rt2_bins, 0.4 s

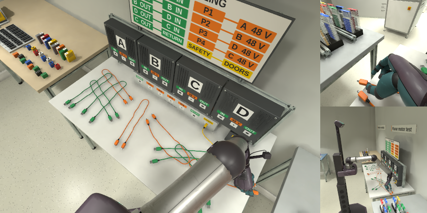R 563 -294 851, 19 -54 -82, -95 -32 0, 14, tips 15 26 124, 15 68 125, 6 43 74, -10 40 66, -21 39 60. Base. Camera 157 -41 1760, 46 32 -83, 60 -80 3

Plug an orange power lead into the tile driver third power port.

0 128 121 121 128 128 131 217 128 128 128 128 128 128 128 128 128 128 128 128 128 128 128 128 128 128
